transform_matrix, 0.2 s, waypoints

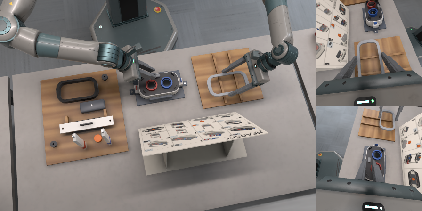R 594 -89 91, 10 57 -82, 99 -17 0, 21. L 729 203 63, -10 -58 -81, -99 17 0, 94. Camera 1052 -258 1218, -27 12 -95, 35 94 2
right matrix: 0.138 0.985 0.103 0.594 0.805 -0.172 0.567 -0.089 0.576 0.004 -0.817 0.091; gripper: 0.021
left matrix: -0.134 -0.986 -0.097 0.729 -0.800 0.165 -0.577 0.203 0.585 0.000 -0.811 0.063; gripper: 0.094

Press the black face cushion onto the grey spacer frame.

right matrix: 0.143 0.985 0.094 0.578 0.812 -0.171 0.557 -0.163 0.565 -0.003 -0.825 0.095; gripper: 0.040
left matrix: -0.134 -0.986 -0.099 0.703 -0.799 0.167 -0.578 0.131 0.587 0.002 -0.810 0.087; gripper: 0.084
